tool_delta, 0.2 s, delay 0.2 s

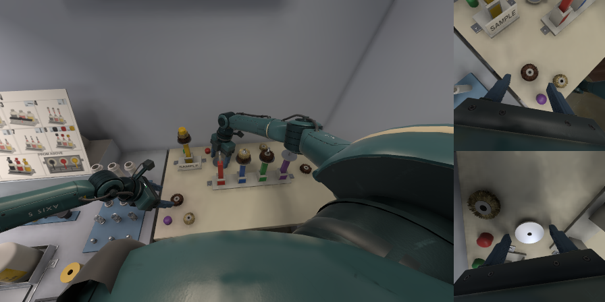R -36 599 499, -19 97 -17, 67 0 -74, 79. L -223 540 284, 36 88 32, 67 0 -75, 74. Base. Head -31 47. Camera 622, 0 73 68, 100 0 0

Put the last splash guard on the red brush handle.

R500500506500500500500 L501501500 B500500500
